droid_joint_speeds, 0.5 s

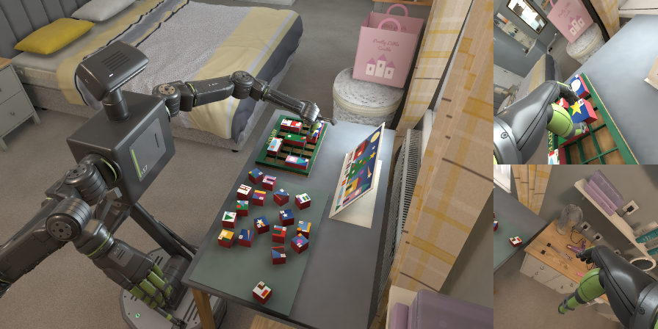R joints 99 94 -59 120 -87 91 -154, 352 -409 1177, 0 -1 -100, 100 0 0, 96, tips 15 -12 123, 21 106 124, 4 106 125, -13 107 122, -28 104 102. L joints 75 58 -94 56 50 -79 98, 498 623 866, -9 8 -99, -1 -100 -8, 41, tips 15 -18 124, 24 -74 125, 7 -74 125, -10 -42 56, -22 -41 51. Torso joints 436. Base. Camera 739 -706 1909, -29 67 -68, 93 36 -4

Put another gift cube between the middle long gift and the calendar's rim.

[0.00, 0.00, 0.00, 0.00, 0.00, 0.00, 0.00, 0.00, 0.000, 0.000, 0.000, 0.000, 0.000, 0.000, 0.000, 0.000, 0.000, 0.000, 0.000, 0.000, 0.000, 0.000, 0.000, -0.06, -0.04, 0.00, -0.06, -0.01, 0.03, 0.03, 0.73, 0.000, 0.000, 0.000, 0.000, 0.000, 0.000, 0.000, 0.000, 0.000, 0.000, 0.000, 0.000, 0.000, 0.000, 0.000, 0.000, 0.000, 0.000, 0.000]
